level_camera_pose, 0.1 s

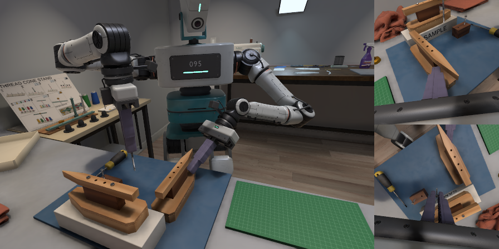R -162 244 466, -1 100 0, 46 0 -89, 8. L -6 366 527, -64 59 -49, -60 1 80, 0. Camera 422, -2 38 92, 100 6 0
R460561366499600500546500411008 L499592382436559451440501580000

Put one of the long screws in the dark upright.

R467560364499600500573500432000 L499595382437562452439500580000
